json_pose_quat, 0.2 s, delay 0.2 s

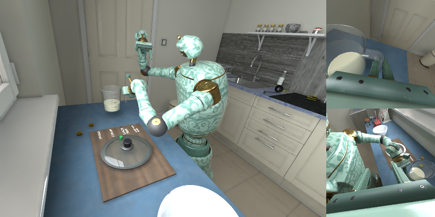R 415 -134 406, -13 81 -57, 99 16 1, 62. L 541 -87 163, 38 -77 -51, -90 -43 -2, 10. Base. Camera 514 903 526, -22 -88 -42, -98 19 12
{"right": {"position": [0.415, -0.134, 0.406], "rotation": [0.350, -0.572, -0.677, -0.304], "gripper": 0.062}, "left": {"position": [0.541, -0.087, 0.163], "rotation": [0.257, 0.730, -0.470, 0.424], "gripper": 0.010}, "base": [0.000, 0.000, 0.000]}

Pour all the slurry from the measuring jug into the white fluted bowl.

{"right": {"position": [0.414, -0.133, 0.406], "rotation": [0.350, -0.573, -0.676, -0.303]}, "left": {"position": [0.531, -0.066, 0.202], "rotation": [0.256, 0.722, -0.481, 0.427], "gripper": 0.000}}
